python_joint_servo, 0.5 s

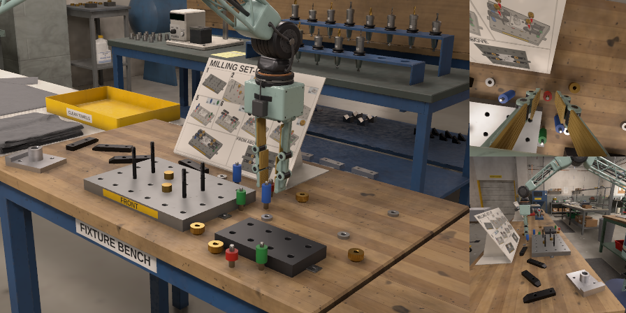R joints 9 60 67 0 54 -9, 1006 -159 896, 0 0 -100, 0 -100 0, 42. Torso joints 159. Camera -124 -1056 1436, 70 63 -32, 67 -74 1
arm.servo_j([0.162, 1.041, 1.165, 0.002, 0.937, -0.164])
arm.gripper.move(0.042)
torso.move(0.159)

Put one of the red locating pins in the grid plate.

arm.gripper.move(0.002)
